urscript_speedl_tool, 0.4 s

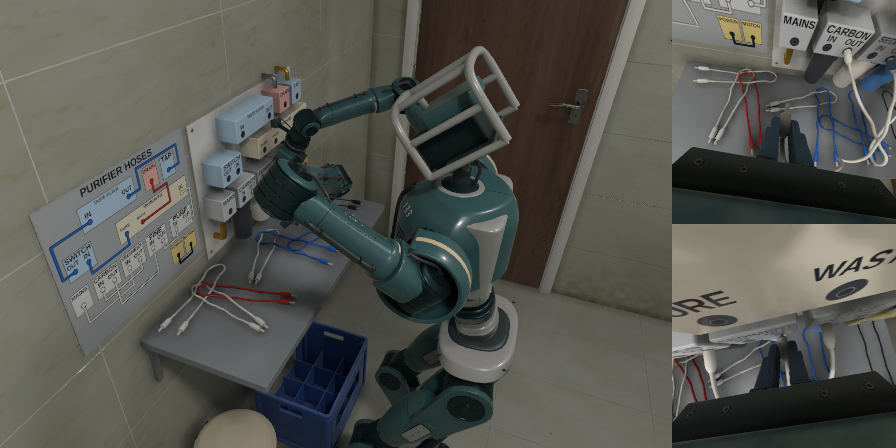R -167 717 1337, -44 87 20, 39 -2 92, 13. L -115 700 1056, -58 75 33, 50 0 87, 13. Base. Camera 1763, 1 56 83, 100 -1 0

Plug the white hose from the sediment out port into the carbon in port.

speedl(in_tool([0.024, -0.001, 0.014, 0.00, 0.00, 0.00]), a=5) # right
rq_move(255) # right
speedl(in_tool([0.000, 0.000, 0.000, 0.00, 0.00, 0.00]), a=5) # left
rq_move(255) # left
set_base([-0.001, 0.000, -0.001])
